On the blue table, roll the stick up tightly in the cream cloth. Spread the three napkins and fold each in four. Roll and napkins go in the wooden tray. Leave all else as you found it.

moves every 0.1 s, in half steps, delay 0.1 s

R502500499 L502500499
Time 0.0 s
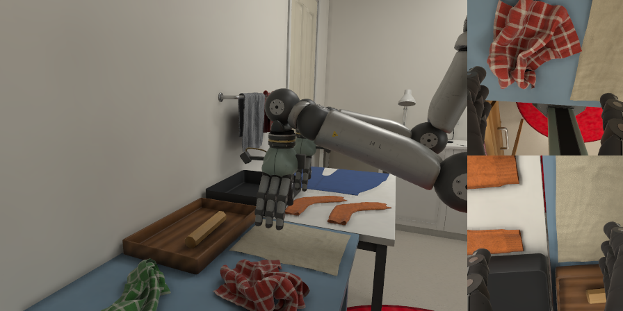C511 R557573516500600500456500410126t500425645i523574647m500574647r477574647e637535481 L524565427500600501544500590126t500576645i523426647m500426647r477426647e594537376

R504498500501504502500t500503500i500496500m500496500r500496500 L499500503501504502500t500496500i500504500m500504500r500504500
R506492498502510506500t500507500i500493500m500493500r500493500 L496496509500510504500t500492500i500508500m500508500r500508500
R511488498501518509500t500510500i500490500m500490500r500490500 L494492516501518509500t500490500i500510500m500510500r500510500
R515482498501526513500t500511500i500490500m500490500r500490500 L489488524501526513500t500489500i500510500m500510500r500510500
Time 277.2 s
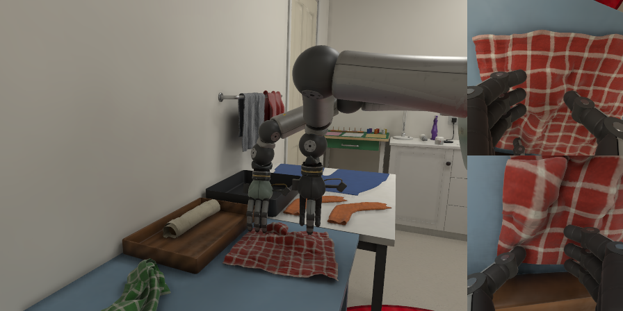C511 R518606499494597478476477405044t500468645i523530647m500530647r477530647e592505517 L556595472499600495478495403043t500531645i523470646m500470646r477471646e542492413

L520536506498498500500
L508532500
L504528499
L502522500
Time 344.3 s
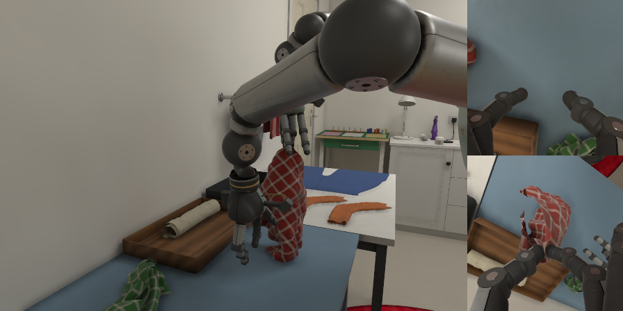C511 R534535468500600500515500401000t500491645i523585643m500508646r477586642e603451498 L506583412508598515457517412040t500530645i523397629m500472647r477398629e534488339

hold
hold
hold
hold
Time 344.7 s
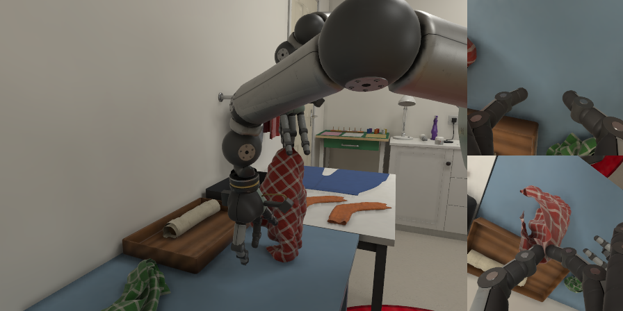C511 R534535468500600500515500401000t500491645i523585643m500508646r477586642e603451498 L506583412508598515457517412040t500530645i523397629m500472647r477398629e534488339

hold
hold
hold
R505492503500492500500 L503496503501506504500
R505480505500482500500 L503492503502512508500
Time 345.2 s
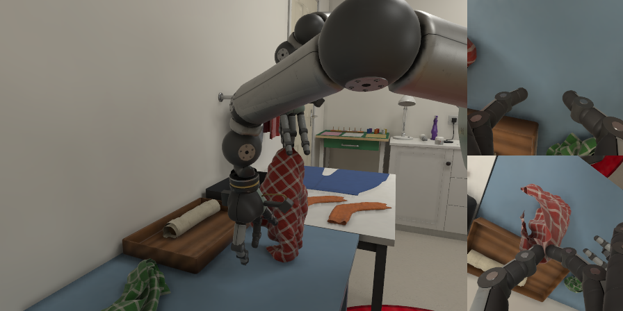C511 R534535468500600500516500401000t500491645i523585643m500508646r477586642e603450498 L506583412508598515456517412040t500530645i523397629m500472647r477398629e534488339

R507468505500474500500 L503486505504518511500
R509460504500466500500 L503484505507524513500e507486492
R509458506500462500500 L504482507507526513500e508482490
R509462506500462500500 L504484507505526513500
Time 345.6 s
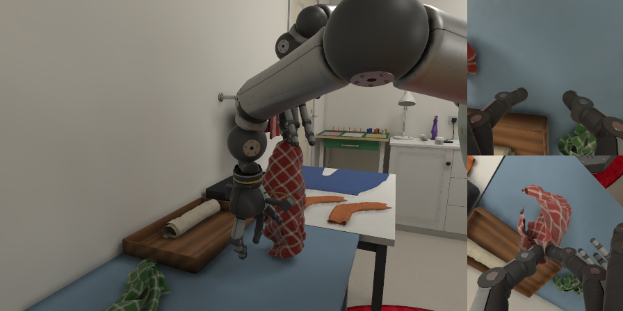C511 R535527469500600500538500407000t500491645i523585643m500508646r477586642e607445495 L506580414502598518442516420040t500530645i523397629m500472647r477398629e536485336

R509466506500464500500 L504486507505526513500
R508468507500464500500 L506484507505526515500
R508472507500464500500 L506484507505526515500
R509476506500462500500t500512495 L506486509507526513500
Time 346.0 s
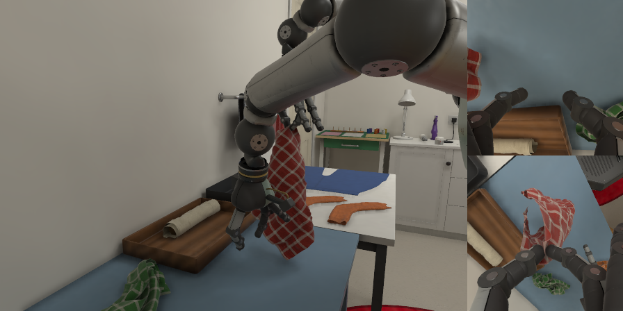C511 R536519470500600500562500422000t500491645i523585643m500508646r477586642e611440492 L507576415496597522425512434040t500530645i523397629m500472647r477398629e538484333

R509482506500462500500 L506486509508524510500
R508488507500464500500 L506488507508524510500
R507490505498464500500 L506488507510522508500
R509490504498462500500 L506488507511522506500
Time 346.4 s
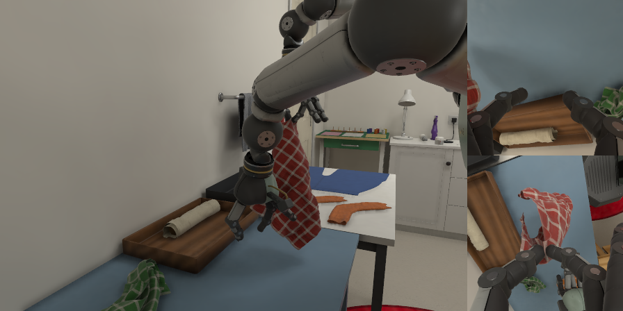C511 R537515471500600500582500442000t500491645i523585643m500508646r477586642e614437490 L507573417493595530414509450040t500530645i523397629m500472647r477398629e540484328

R509490506500464500500 L508488509513522505500
R511492506500464500500 L508490509513522505500
R509492506500462500500 L508490509514522507500
R509492506500462500500 L508490509512522508500
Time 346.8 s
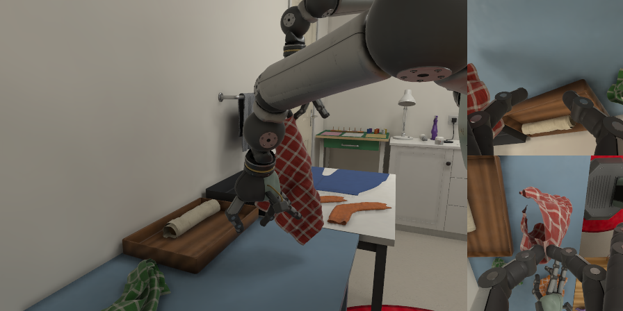C511 R538513472500600500595500468000t500491645i523585643m500508646r477586642e617435489 L508570419495592540406509467040t500530645i523397629m500472647r477398629e542487323

R509494504500462500500 L506490511511522506500
R509494504500464500500 L506490511513522505500e508500488
R509496506500464500500 L506490511513522505500
R509496506500464500500e500498502 L508490510511522506500
